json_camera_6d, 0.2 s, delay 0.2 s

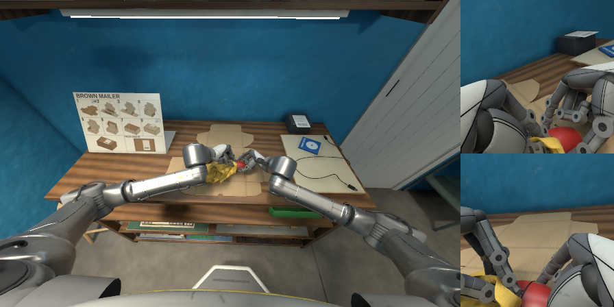R 44 56 737, -71 45 54, 3 -74 67, 27, tips 14 24 133, 14 86 136, 7 48 68, -11 47 60. L 10 45 716, 43 61 67, -29 79 -54, 0, tips 18 -47 134, 27 -56 136, 6 -51 135, -11 -46 129. Base. Head 3 47. Camera 1429, 0 -68 -74
{"right": {"position": [0.044, 0.056, 0.737], "rotation": [-0.705, -0.491, -0.513, 0.033, -0.744, 0.667], "gripper": 0.027, "thumb": [0.014, 0.024, 0.133], "index": [0.014, 0.086, 0.136], "middle": [0.007, 0.048, 0.068], "ring": [-0.011, 0.047, 0.060]}, "left": {"position": [0.010, 0.045, 0.716], "rotation": [0.856, -0.035, -0.516, -0.292, 0.790, -0.539], "gripper": 0.000, "thumb": [0.018, -0.047, 0.134], "index": [0.027, -0.056, 0.136], "middle": [0.006, -0.051, 0.135], "ring": [-0.011, -0.046, 0.129]}, "base": [0.000, 0.000, 0.000], "head": [0.046, 0.827]}

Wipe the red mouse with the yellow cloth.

{"right": {"position": [0.044, 0.062, 0.740], "rotation": [-0.707, -0.492, -0.508, 0.027, -0.737, 0.675], "gripper": 0.012, "thumb": [0.026, 0.051, 0.126], "index": [0.019, 0.052, 0.128], "middle": [0.007, 0.048, 0.068], "ring": [-0.011, 0.046, 0.060]}, "left": {"position": [0.004, 0.036, 0.724], "rotation": [0.868, -0.061, -0.493, -0.292, 0.741, -0.604], "gripper": 0.000, "thumb": [0.023, -0.084, 0.112], "index": [0.018, -0.031, 0.124], "middle": [0.005, -0.039, 0.128], "ring": [-0.011, -0.046, 0.129]}, "base": [0.000, 0.000, 0.000], "head": [0.046, 0.827]}
